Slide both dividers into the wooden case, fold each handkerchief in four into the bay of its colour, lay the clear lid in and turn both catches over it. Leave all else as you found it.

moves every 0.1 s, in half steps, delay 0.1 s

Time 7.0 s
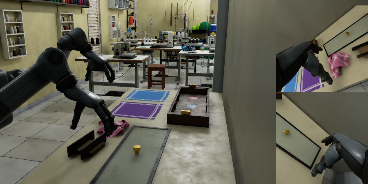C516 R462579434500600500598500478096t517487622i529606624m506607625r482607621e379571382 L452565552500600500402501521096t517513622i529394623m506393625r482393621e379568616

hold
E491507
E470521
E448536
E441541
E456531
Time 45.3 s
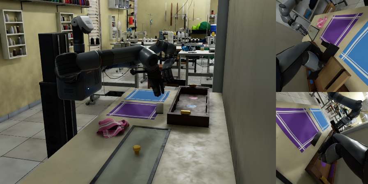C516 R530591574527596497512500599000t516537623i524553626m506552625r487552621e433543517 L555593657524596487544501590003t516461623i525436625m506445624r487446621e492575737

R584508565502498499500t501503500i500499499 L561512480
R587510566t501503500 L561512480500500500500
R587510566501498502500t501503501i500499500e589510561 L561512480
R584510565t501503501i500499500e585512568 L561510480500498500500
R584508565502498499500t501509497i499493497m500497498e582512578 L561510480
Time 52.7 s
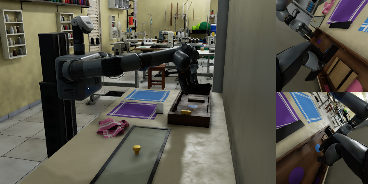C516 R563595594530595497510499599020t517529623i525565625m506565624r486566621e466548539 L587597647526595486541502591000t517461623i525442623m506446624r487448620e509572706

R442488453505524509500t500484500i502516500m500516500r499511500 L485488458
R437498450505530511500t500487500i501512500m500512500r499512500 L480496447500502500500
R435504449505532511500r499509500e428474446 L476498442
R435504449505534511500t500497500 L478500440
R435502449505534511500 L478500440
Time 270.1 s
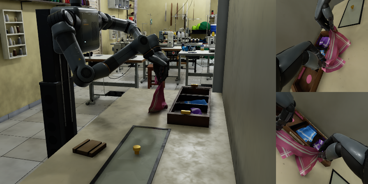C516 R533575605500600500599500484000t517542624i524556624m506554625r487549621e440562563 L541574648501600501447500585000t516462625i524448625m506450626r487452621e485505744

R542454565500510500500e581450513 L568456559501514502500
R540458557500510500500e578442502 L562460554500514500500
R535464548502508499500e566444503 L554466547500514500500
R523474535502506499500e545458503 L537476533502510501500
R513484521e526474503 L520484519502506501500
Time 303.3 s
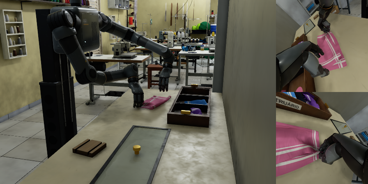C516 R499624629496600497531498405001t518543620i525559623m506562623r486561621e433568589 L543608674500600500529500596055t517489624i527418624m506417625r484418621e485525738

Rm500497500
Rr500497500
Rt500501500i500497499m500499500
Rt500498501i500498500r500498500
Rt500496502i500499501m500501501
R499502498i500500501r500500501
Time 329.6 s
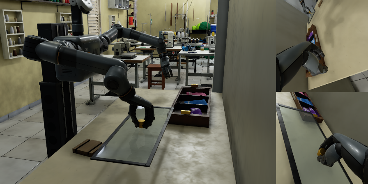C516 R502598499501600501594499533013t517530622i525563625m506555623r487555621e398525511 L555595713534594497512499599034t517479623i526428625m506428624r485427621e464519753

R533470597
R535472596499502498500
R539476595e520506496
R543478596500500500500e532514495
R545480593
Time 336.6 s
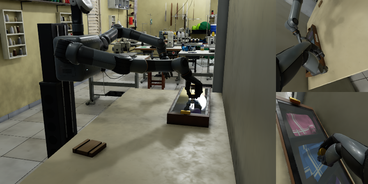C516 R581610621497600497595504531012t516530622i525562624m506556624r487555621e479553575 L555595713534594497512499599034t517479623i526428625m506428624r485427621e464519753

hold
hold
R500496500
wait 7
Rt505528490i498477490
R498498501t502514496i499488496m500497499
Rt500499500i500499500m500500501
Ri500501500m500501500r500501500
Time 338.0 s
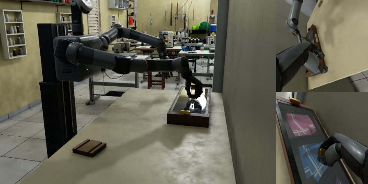C516 R581610621497600496595504531015t516528623i525563624m506556625r487555621e479552575 L555595713534594497512499599034t517479623i526428625m506428624r485427621e464519753

Rt500499500i500501500m500502500r500502500
Rt500499500i500502500m500503500r500503500
Rt500497500i500503500m500504500r500504500
Rt501491500i501510500m500514500r499512500
Rt501490501i501515500m500515499r498517500
Rt501494500i501512500m500514499
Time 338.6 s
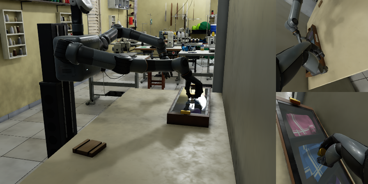C516 R581609621497600496595504531034t517521623i526573624m506570624r486568621e479553575 L555595713534594497512499599034t517479623i526428625m506428624r485427621e464519753

Rt500498500i501506500m500506500
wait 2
Rm500499500
Ri500499500
Rt500500501i500499501
hold
R499484498i500498500
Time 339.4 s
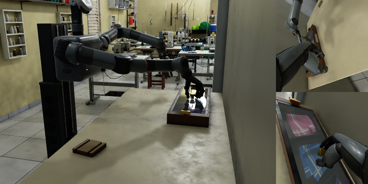C516 R581609621497600497595504531042t517518624i526578625m506575624r485575621e479552575 L555595713534594497512499599034t517479623i526428625m506428624r485427621e464519753

R499460498
R495440483498494499500t500503500i499494500m500497501r500497500 L511498495
R484436459496486495500t500505499i500498500m500499500 L527498486
R474454433494478493500t501516497i499492499m500496499 L543498477
R469482415491472492500t500503499i500497499m500498499 L554496471
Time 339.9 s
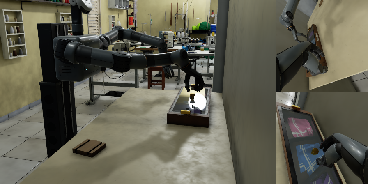C516 R578596613501600493592502540032t517525623i526573625m506573624r485572620e477549562 L560595711534594497512499599034t517479623i526428625m506428624r485427621e468525753

R466496408491470490500t501509498i499493499m500496499e461500403 L562496469
R464500406491468490500t500493502i500502501m500501501e456498409 L562496469
R464500406491468492500m500501501e451500419 L560496472
R462500407491468492500e451498427 L560496472501502498500
R464500406491468490500i500501500e451492433 L560496470
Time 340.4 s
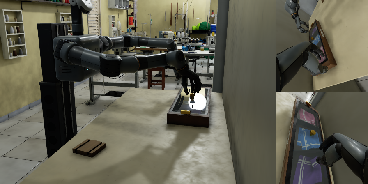C516 R568596588513598486576499565032t517523624i526572625m506572625r485572620e465549538 L577594703534594496512499599034t517479623i526428625m506428624r485427621e482539746

R464500406491468490500t500499500e449494440 L560494470
R464500406491470492500 L562494471
R464500406491470492500 L563494473
R466504414491470492500 L557498475
R469508426491474492500 L549502477
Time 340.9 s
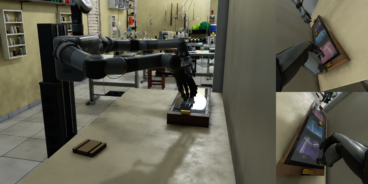C516 R558596561527595483552500585033t517522624i526572625m506572625r485572620e451548524 L595594695534594496512500599034t517479623i526428625m506428624r485427621e497545731

R478520446494482495500 L535516483502500499500
R489534470498490499500 L518532490
R496530487 L508530498
R499514498500498500500 L502516501
hold
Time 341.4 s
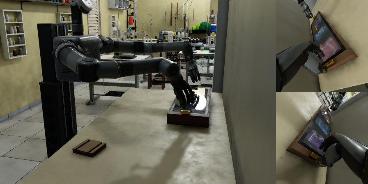C516 R556602555530594484546501589033t517522624i526572625m506572625r485572620e447550522 L599599693534594497512499599034t517479623i526428625m506428624r485427621e502548723

hold
hold
hold
hold
R500502500
hold
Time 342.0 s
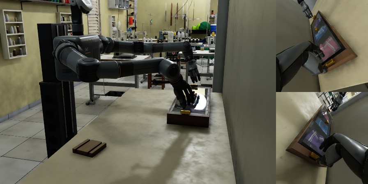C516 R556602555530594484546501589033t517522624i526572625m506572625r485572620e447550522 L599599693534594497512499599034t517479623i526428625m506428624r485427621e502548724

hold
R500502500 L500502500
R500516500 L498518501
R499530502e501506502 L496534501499500498500
R499536502498500501500 L498538501
R498532501 L498534501
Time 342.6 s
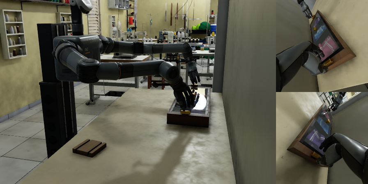C516 R556607555530594483546501589033t517522624i526572625m506572625r485572620e447552522 L598605694535594497512499599034t517479623i526428625m506428624r485427621e501550724

R498520501 L500520500
hold
hold
L501504502
Rt500507500i500495500m500495500r500496500 Lt500495500i500504500m500505500r501506499
hold
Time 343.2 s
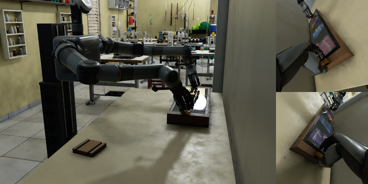C516 R556609556530594483546501589033t517522624i526571625m506572625r485572620e447553523 L598607694535594496512500599034t517479623i526428624m506428624r485428621e501551723

Ri499495500m500495500r500496500 Lt500495500m500505500r501506500
Rt500501500i499494500m500495500r500496500 Lt500496500i500504500m500505500r500505500
Rt500500499m500495500r500496501 Lt500496500i500504500m500505500r500505500
Ri499494500m500495500r500496500 Li500504500m500505500r500505500
Ri499494500m500495500r500495500 Lt500496500i500504500m500505500r500505500
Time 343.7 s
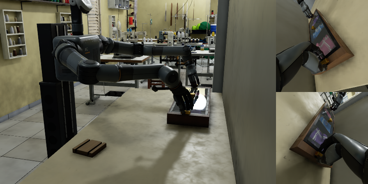C516 R555609556530594483546501589020t517527624i525564625m506563625r486565621e447553523 L598607694535594496512500599019t517471623i525434624m506437625r486437621e501551723

Ri499494500m500495500r500495500 Lt500496500i500504500m500505500r500505500
Ri499493500m500494500r500495500 Lt500496500i500504500m500501500r500505500
Ri499493499m500494499r500495500 Lt500501500i500505500r500505500
Ri499493499m500499499r500495500 Li500505500m500500499r500505500
Rt501514497i500494497m500496498r501492500 Li500505500r500505500
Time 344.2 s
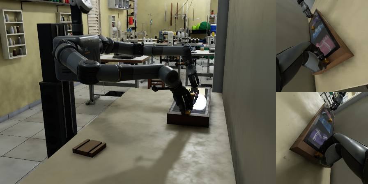C516 R556609556530594483546501589013t517526623i524555625m506557625r486558621e447553523 L598607694535594496512499599014t517470624i525440625m506439625r487444621e501551723

Rt503528490i499489494m500493496 Li500505500
Rt504532488i499486493m500491496 Lt500493498i500503499m500502499r500500499
Rt504534486i499484493m500490495r501493497 Lt502479493i499510496m500506498
Rt505534485i499484492m500489494r501492496 Lt504467486i499517492m500510496
Lt505465484i498520490m500511495
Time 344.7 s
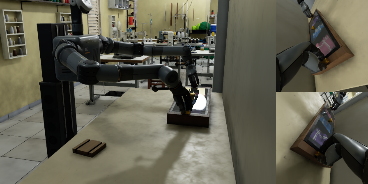C516 R555609556531594483545501589009t516530623i524553624m506556624r487555622e447553522 L598607694535594496512500599009t516467623i524442625m506440624r487446621e501551723

Li498521490r500502500
Rm500489495 Lm500511495
R502502499
Lm500512495
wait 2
R502502501501512502500 L502506499502490501500e493496511
R505504503502524501500 L501508496504480501500
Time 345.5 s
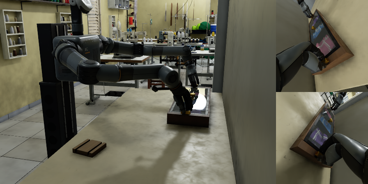C516 R556609556530594483546501589008t516530623i524553624m506556624r487555622e447553522 L598607694535594496511500599009t516466623i524442625m506440624r487447621e501551724

R506504505501532502500 L501508496504472501500
R507504504501538502500i499487494 L502508493502464499500
R508504506501540502500 L502508493500462500500
R507504504500540500500i499484493 L502508493500462500500e483490526
R507504502500540500500 L502508493500462500500e486484523
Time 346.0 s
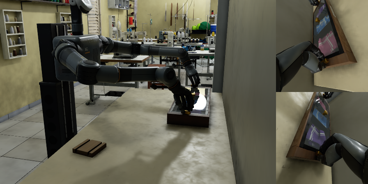C516 R557609557523594475571501571008t517530623i524554624m506556624r487553621e446554523 L598607692534594508482499598008t515466623i524444624m506440624r487446621e495549732

R507504502500540500500 L502508493500462500500
R509504502498540501500 L502508493500460500500
R509504502498540501500 L504508493500460500500
R509504502500542500500 L504508493500460500500t508466484r500502499
R509504502500542500500 L505508494500460500500
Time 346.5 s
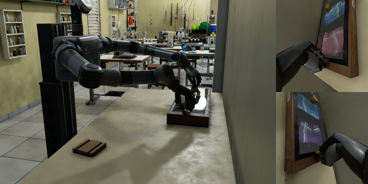C516 R558609558512594468593501537008t518531623i524554624m506556624r487553621e449559526 L599607690528594520445499583008t516466623i524444624m506440624r487446621e493547735

R509504502501540502500 L507508494500460500500
R509504502499540502500 L507508494502462499500
R509504502498540501500 L507508494502462499500
R508504500500538500500e526504526 L507508494500460500500
R508504500500540500500e527500527 L507508494500460500500
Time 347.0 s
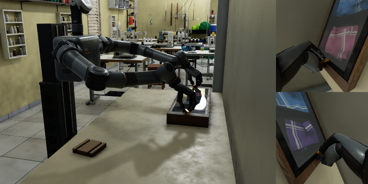C516 R560609558501594466600501504008t518530623i524554624m506556624r487552621e456562533 L600607689521594529421499561008t516467623i524444624m506440624r487447621e495549733

R508504500499540502500 L507508494500460500500
R509504502501538502500 L507506496500462500500
R509504502500536500500 L507506496500462500500
R507504502500534500500 L507506496500466500500
R507504502501530502500 L507506496500472500500
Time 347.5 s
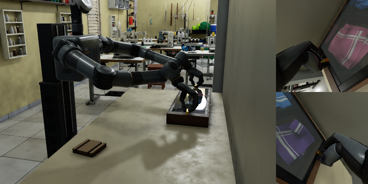C516 R561609557488594468594501466008t518530623i524554624m506555624r487552621e463562541 L602607689508594534403499526008t516467623i524444624m506440624r487447621e499553727

R506506500501524502500 L505506496500476500500
R504504501501518502500 L505504496500480500500
R502504501501512502500t505534485i499486494m500490495
R502504501 L501504498502496499500
R502504501500502500500
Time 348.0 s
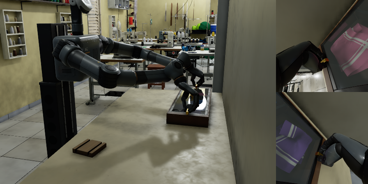C516 R562609557483594470589501454008t516529623i524552624m506556624r487555621e466562545 L602607689504594535401499512008t516466623i524443624m506440624r487446621e500554723

hold
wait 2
Rt504524492i499492496m500493497r500494497 Lt505477492i499513495m500508497
Rt501506499i500498499m500498499r500499499 Lt501494499i500503499m500502499r500501500
Rt500499500i500501500m500501500r500501500 Lt500501500i500499500m500499500r500499500
R501504502t500499500i500501500m500501500r500502500 Lt500501500i500499500m500499500r500498500
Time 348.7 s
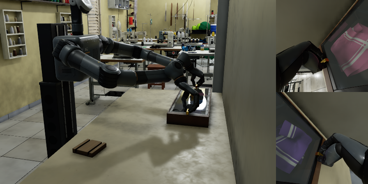C516 R562609557483594470589501453012t515527623i524554624m506557625r487555621e466562546 L602607689504593535401500512012t516469623i524442624m506438625r487446621e500554723

Rt500499499i500502500m500502500r500503500 Lt500501500i500498500m500498500r500497500
Rt500498500i500502500m500502500r500504500 Lt500502500i500497500m500498500r500497500
Rt501495500i501511501m500509500r499509500 Lt501506500i501491500m500493500r499491500
Rt501492501i502518501m500513500r499514500 Lt501509500i501485500m500491500r499490499
Rt501495500i502521500 Lt501507500i502484500m500494500r499491499
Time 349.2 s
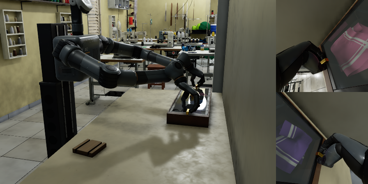C516 R562609558483594470588501453025t516522623i525561624m506565625r486565621e466562546 L602607689504593535401500512024t517474624i525436624m506432625r486437621e500555723

Rt501500500i502518500 Li501486501m500497500r499491500
Ri501513500 Lt500501500i501490501
hold
Ri500504501
Rt500501500i500501501 L502506499i500497501
Ri500499501 Li500499501
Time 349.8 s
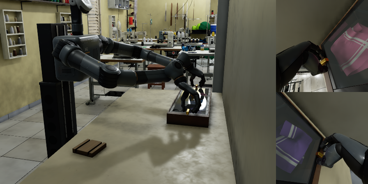C516 R562609558484594470588501453036t517522623i526578624m506571625r485571621e466562546 L602607689504593535401500512035t517478624i526425624m506429625r485429621e500555723

Ri500498501 Li500500501
R501498498i500497501 L502498499i500500501
R501474498i500496501 L502476499499500502500i500501501
R498448499i500495500 L498450501e501472510
R484432503504496499500 L484430501498502501500i500503499
R464432505506492498500i500497499 L462434505494506502500i500503499
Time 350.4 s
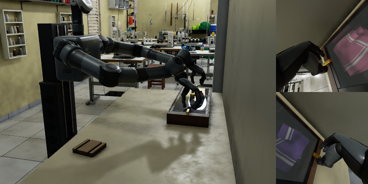C516 R561600558484594471589501454033t517522623i526572625m506571625r485571621e465560543 L601598688503594534401499513034t517478624i526426625m506429625r485429621e500550726

R436454509510488497500e456496442 L435456507489512505500
R417478510513486496500e436508432 L416478511485516506500i500501500
R407488511515484495500e424516433 L405488512481516508500
R403490512517482495500e417516439 L403492510481516508500
R404492514517482495500e415512446 L403492510481518506500
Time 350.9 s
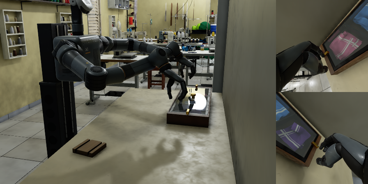C516 R540593561492598481595502467032t517522623i526571624m506571625r485571621e448562526 L580591690504598521404498527033t517478624i526429625m506429625r485429621e485540744

R404494514517482495500e410506450 L401492511481518506500
R404494514515482495500 L401492511481518508500
R406494513515482495500 L405492510481516508500
R414496511516484497500 L411492510483516507500
R426498510514486498500 L423492508485514506500
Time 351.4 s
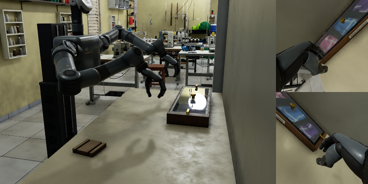C516 R513591566499600497599500485032t517522623i526571624m506571625r485571621e422561515 L551589692501600504411499545033t517478624i526429625m506429625r485429621e462516753

R448498507510490497500 L446494508489508503500
R470498505506494498500 L470498505492504502500
R489500503502496501500 L489502503
hold
L502500499
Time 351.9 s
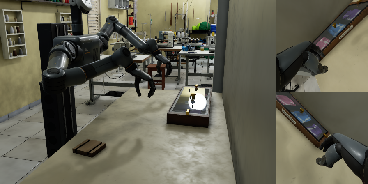C516 R507590567500600500599500490032t517522623i526571624m506571625r485571621e413559513 L545588693500600500412500547033t517478624i526429625m506429625r485429621e455506751

hold
hold
hold
hold
hold
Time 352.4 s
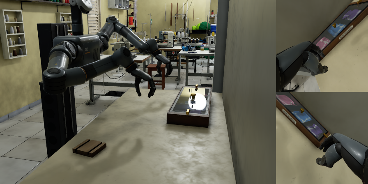C516 R507590567500600500599500490032t517522623i526571624m506571625r485571621e413559513 L546588693500600500412500547033t517478624i526429625m506429625r485429621e455506751

hold
hold
hold
hold
hold
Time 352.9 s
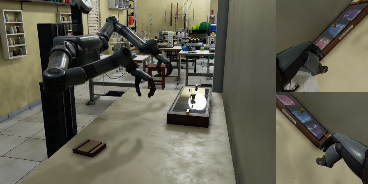C516 R507590567500600500599500490032t517522623i526571624m506571625r485571621e413559513 L546588693500600500412500547033t517478624i526429625m506429625r485429621e455506751

done
